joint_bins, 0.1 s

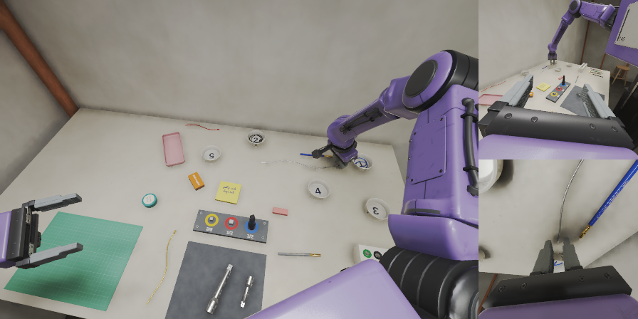R joints 120 39 -7 86 -58 -35 117, 458 -571 27, 1 -35 -94, 100 4 0, 22. L joints 139 67 8 108 43 -81 65, 416 216 263, -3 -100 -8, -99 4 -15, 94. Torso joints 800. Base. Camera 120 -28 709, 57 -23 -79, -37 -93 0

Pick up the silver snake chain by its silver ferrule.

126 129 129 126 128 128 126 59 128 128 128 128 128 128 128 255 128 128 128 128
